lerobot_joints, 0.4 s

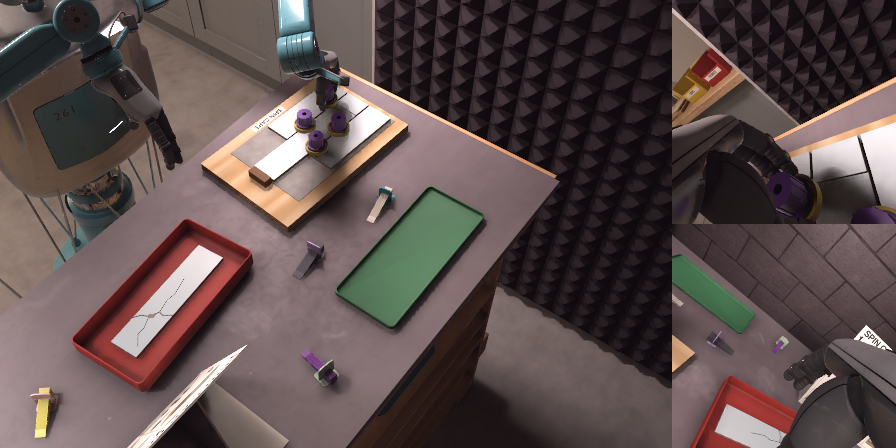R joints 129 18 -80 96 -98 98 -103, 509 -27 250, 0 0 -100, 100 0 0, 96, tips 15 -12 123, 21 106 124, 4 106 125. L joints 131 45 -126 94 98 -112 161, 481 384 67, -1 1 -100, 53 -85 -2, 40, tips 15 -16 124, 24 -71 125, 7 -71 125. Torso joints 224. Base. Camera 1367 -391 1130, -46 41 -79, 69 72 -3
{"right_j1.pos": 129.1, "right_j2.pos": 17.6, "right_j3.pos": -80.0, "right_j4.pos": 95.8, "right_j5.pos": -98.3, "right_j6.pos": 97.9, "right_j7.pos": -103.2, "right_grip.pos": 100, "right_thumb_x.pos": 15.0, "right_thumb_y.pos": -12.0, "right_thumb_z.pos": 123.1, "right_index_x.pos": 21.2, "right_index_y.pos": 105.6, "right_index_z.pos": 124.3, "right_middle_x.pos": 4.0, "right_middle_y.pos": 106.3, "right_middle_z.pos": 125.3, "left_j1.pos": 131.2, "left_j2.pos": 45.2, "left_j3.pos": -125.9, "left_j4.pos": 94.2, "left_j5.pos": 98.1, "left_j6.pos": -111.8, "left_j7.pos": 160.8, "left_grip.pos": 41, "left_thumb_x.pos": 15.2, "left_thumb_y.pos": -16.2, "left_thumb_z.pos": 124.4, "left_index_x.pos": 24.4, "left_index_y.pos": -70.6, "left_index_z.pos": 125.4, "left_middle_x.pos": 6.6, "left_middle_y.pos": -70.7, "left_middle_z.pos": 125.0, "t1.pos": 224.1, "forward.pos": 0.0, "left.pos": 0.0, "turn_left.pos": 0.0}

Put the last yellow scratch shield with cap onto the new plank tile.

{"right_j1.pos": 129.1, "right_j2.pos": 17.6, "right_j3.pos": -80.0, "right_j4.pos": 95.8, "right_j5.pos": -98.3, "right_j6.pos": 97.9, "right_j7.pos": -103.2, "right_grip.pos": 100, "right_thumb_x.pos": 15.0, "right_thumb_y.pos": -12.0, "right_thumb_z.pos": 123.1, "right_index_x.pos": 21.2, "right_index_y.pos": 105.6, "right_index_z.pos": 124.3, "right_middle_x.pos": 4.0, "right_middle_y.pos": 106.3, "right_middle_z.pos": 125.3, "left_j1.pos": 129.0, "left_j2.pos": 45.3, "left_j3.pos": -126.1, "left_j4.pos": 94.6, "left_j5.pos": 97.0, "left_j6.pos": -109.9, "left_j7.pos": 161.7, "left_grip.pos": 26, "left_thumb_x.pos": 15.8, "left_thumb_y.pos": -29.8, "left_thumb_z.pos": 122.6, "left_index_x.pos": 23.5, "left_index_y.pos": -64.1, "left_index_z.pos": 124.2, "left_middle_x.pos": 6.3, "left_middle_y.pos": -63.6, "left_middle_z.pos": 123.0, "t1.pos": 224.1, "forward.pos": 0.1, "left.pos": 0.0, "turn_left.pos": 0.0}
